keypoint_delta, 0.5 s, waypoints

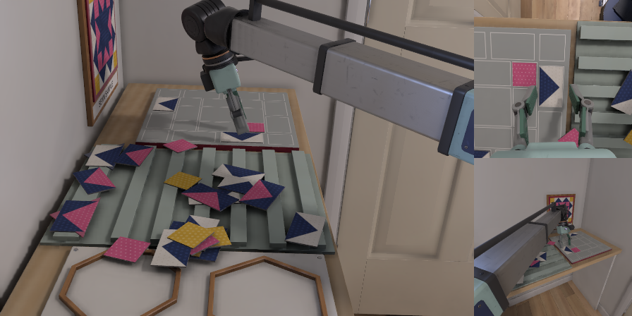R 24 455 1112, 34 94 2, 7 -1 -100, 58. Base. Camera 510, 2 44 90, 100 -4 0

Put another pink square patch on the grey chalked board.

R419488446444500526520501551 B500500500
